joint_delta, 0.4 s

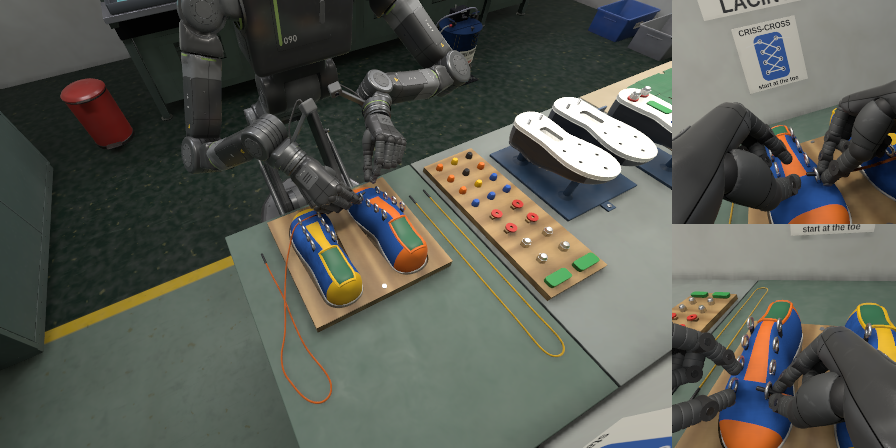R joints 25 23 -18 117 35 -66 50, 514 -88 72, 16 66 -73, 99 -10 12, 0, tips 15 38 125, 16 54 126, 6 44 65, -10 41 59, -21 41 53. L joints 49 27 -69 120 -14 -62 89, 497 -40 101, 51 -50 -71, -82 -1 -58, 4, tips 15 -33 125, 16 -60 125, 7 -43 74, -10 -40 66, -22 -39 60. Torso joints 237. Base. Camera 927 -317 604, -56 24 -80, 45 89 -4

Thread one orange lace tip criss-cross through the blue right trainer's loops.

R500500500501500500501500t501508498i501492497m500500500r500500500l500500500 L551435533450686381465499t500500500i500501500m500500500r500500499l500500500
